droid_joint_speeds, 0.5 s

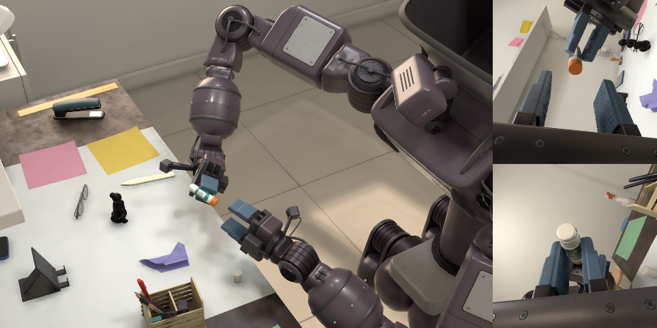R joints 109 94 -107 117 65 54 -105, 674 -230 164, 44 86 25, 48 0 -88, 17. L joints 63 18 -36 111 -142 14 -106, 649 -149 150, 43 -87 25, 23 -16 -96, 50. Torso joints 75. Camera 1139 818 1198, -37 -68 -64, -88 48 -1

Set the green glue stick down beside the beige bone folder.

[0.01, 0.09, 0.00, 0.01, -0.09, -0.10, -0.01, 0.90, -0.10, 0.08, 0.04, 0.18, 0.01, 0.06, 0.02, 0.13, 0.000]
